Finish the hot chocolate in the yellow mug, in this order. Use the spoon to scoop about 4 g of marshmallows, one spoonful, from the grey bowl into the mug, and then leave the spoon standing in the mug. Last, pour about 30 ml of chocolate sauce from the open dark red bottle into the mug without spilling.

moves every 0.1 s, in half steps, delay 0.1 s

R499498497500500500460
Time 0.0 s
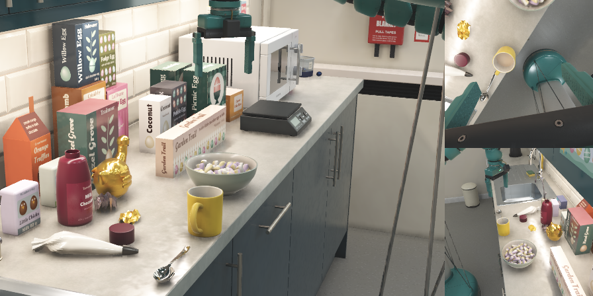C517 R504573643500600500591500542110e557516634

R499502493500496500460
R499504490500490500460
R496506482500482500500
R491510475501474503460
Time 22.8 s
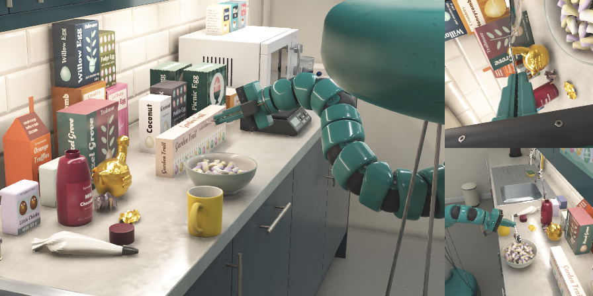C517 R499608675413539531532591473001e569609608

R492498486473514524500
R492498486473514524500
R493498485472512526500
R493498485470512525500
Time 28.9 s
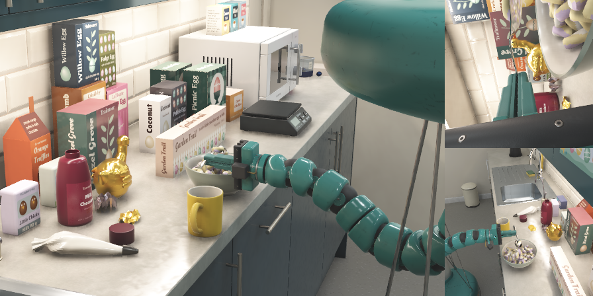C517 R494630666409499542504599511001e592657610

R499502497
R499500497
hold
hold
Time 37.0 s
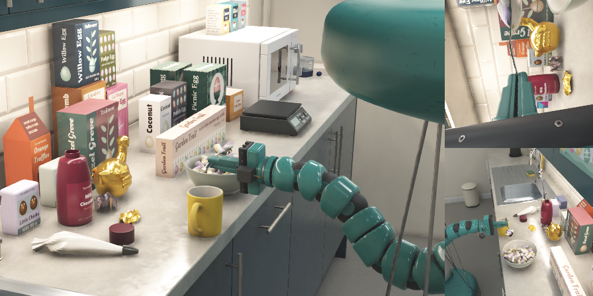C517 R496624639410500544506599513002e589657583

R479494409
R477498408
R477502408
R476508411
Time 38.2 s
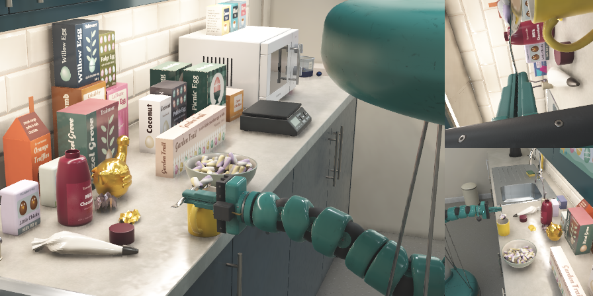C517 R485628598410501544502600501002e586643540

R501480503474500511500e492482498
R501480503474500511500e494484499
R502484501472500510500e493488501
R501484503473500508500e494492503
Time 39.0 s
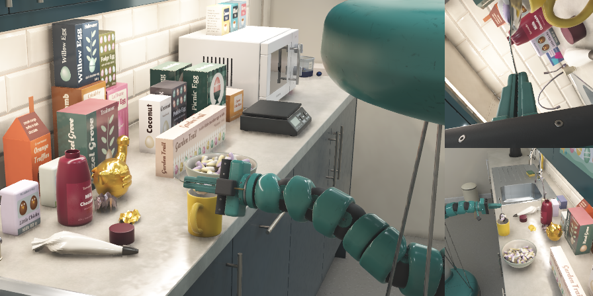C517 R485621601410505542488592462001e583637541

R507486513474500511500e495494509
R506490515474500511500e494494511
R506494515473500508500e496496511
R507496517473500508500e494498515
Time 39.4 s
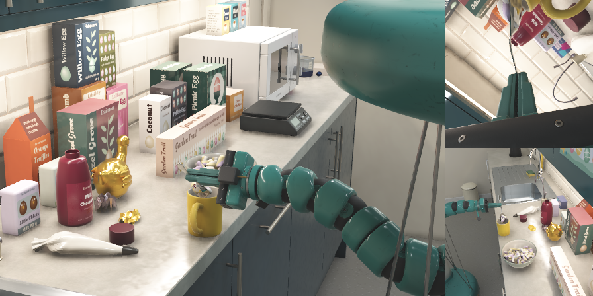C517 R486619604409507541481581445001e582636543

R508496518474500511500e495496513
R508504523474500511500e498494512
R509510525475500509500e500496513
R509514525480500507500e502506517
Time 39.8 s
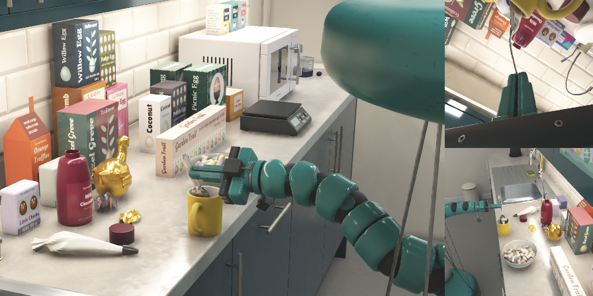C517 R488619608409508540476567430001e582635546

R511516522485502506500e502514517
R508520518488500505500e507518517
R506524515492500502500e508518514
R505526512495500502500
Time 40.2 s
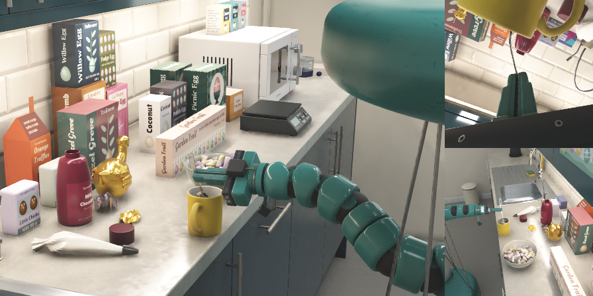C517 R490623613408509539473558423002e583639549

R505526512495500502500
R505522512
R502518508497500501500
R501512503
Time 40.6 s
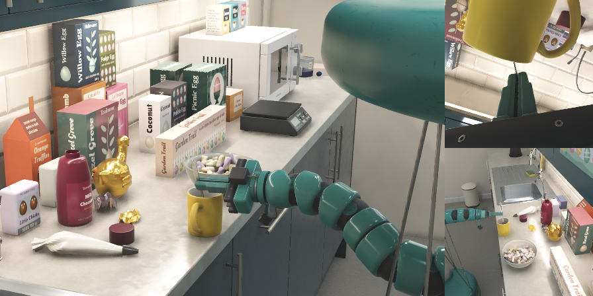C517 R491628616408509538473555421001e584642552

hold
hold
hold
hold
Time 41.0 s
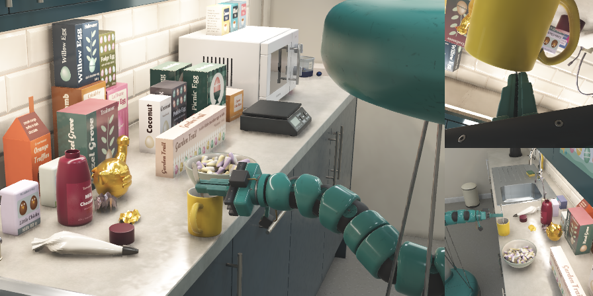C517 R491629616408509538472554421002e584643552

hold
hold
hold
hold
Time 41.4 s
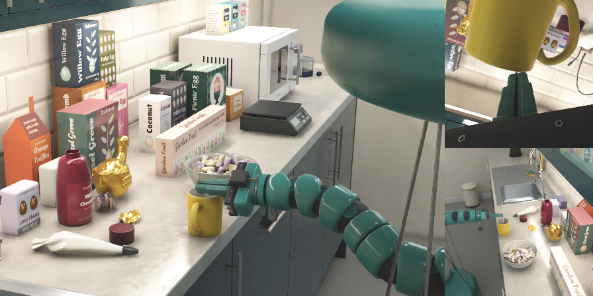C517 R491629616408509538473554421002e584643552

hold
hold
hold
hold
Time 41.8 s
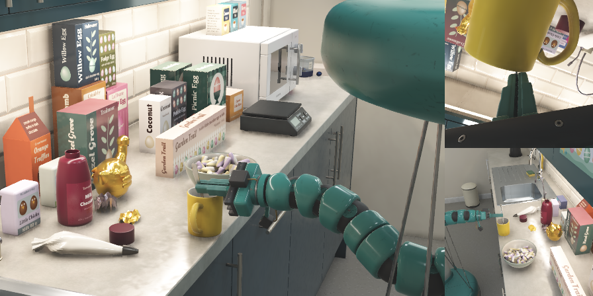C517 R491629616408509538473554421002e584643552

hold
hold
hold
hold
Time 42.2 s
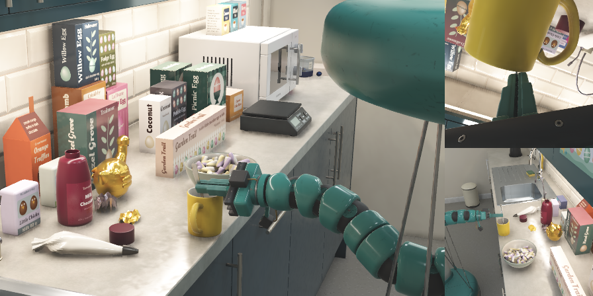C517 R491629616408509538473554421002e584643552

hold
hold
hold
hold
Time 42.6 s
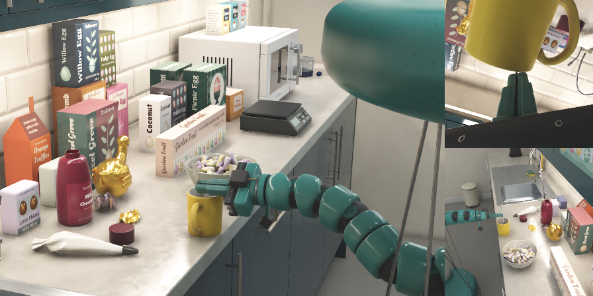C517 R491629616408509538473554421002e584643552

hold
hold
hold
hold
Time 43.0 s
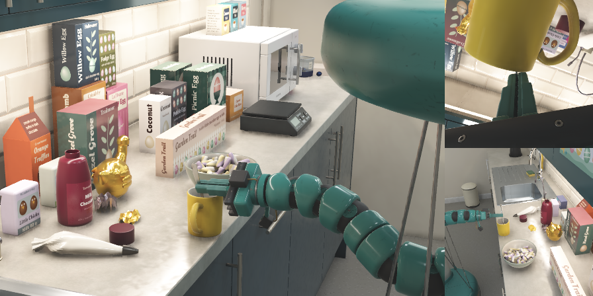C517 R491629616408509538473554421002e584643552

hold
hold
hold
hold
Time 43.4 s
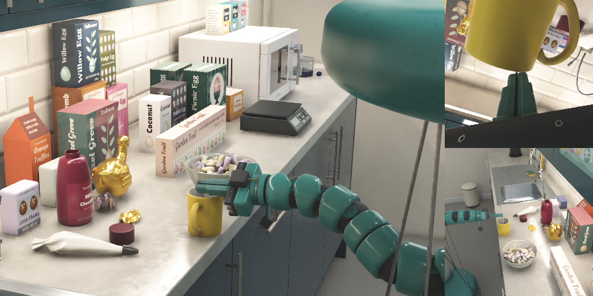C517 R491629616408509538473554421002e584643552

hold
hold
hold
hold
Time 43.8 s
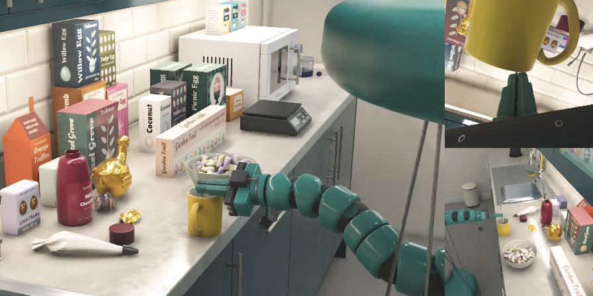C517 R491629616408509538473554421002e584643552

hold
hold
hold
hold
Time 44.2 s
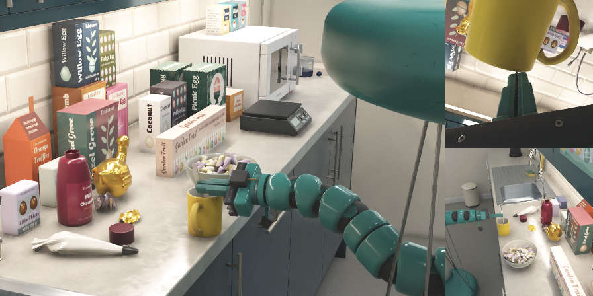C517 R491629616408509538473554421002e584643552

hold
hold
hold
hold
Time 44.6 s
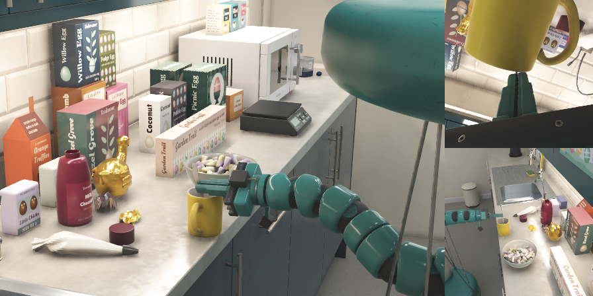C517 R491629616408509538473554421002e584643552

hold
hold
hold
hold
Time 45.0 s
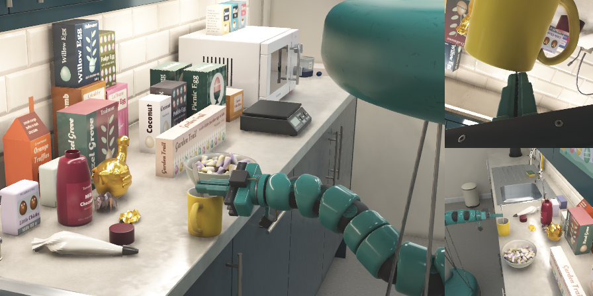C517 R491629616408509538473554421002e584643552

hold
hold
hold
hold
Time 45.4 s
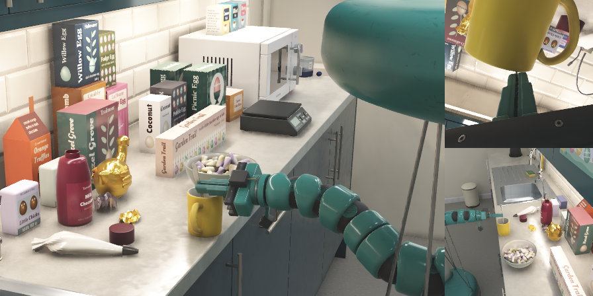C517 R491629616408509538473554421002e584643552

hold
hold
hold
hold
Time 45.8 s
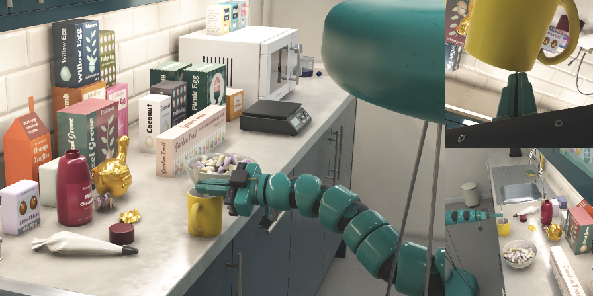C517 R491629616408509538473554421002e584643552

hold
hold
hold
hold
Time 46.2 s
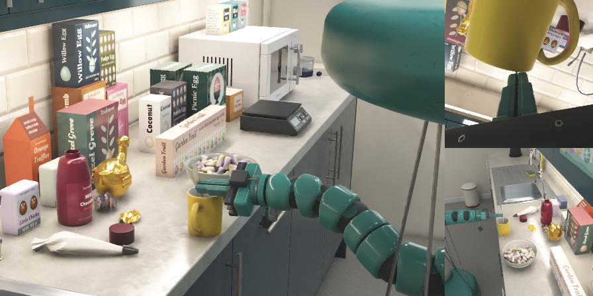C517 R491629616408509538473554421002e584643552

hold
hold
hold
hold
